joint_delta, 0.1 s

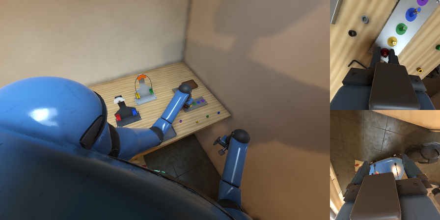R joints -9 8 98 0 -103 19, 489 -148 772, 5 1 -100, -17 -99 -2, 94. L joints -1 24 85 2 -93 -8, 633 193 827, 27 -5 -96, -18 -98 0, 25. Torso joints 629. Camera 91 38 1545, 49 30 -82, 53 -85 0

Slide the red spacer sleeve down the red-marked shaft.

L500500501500499500499
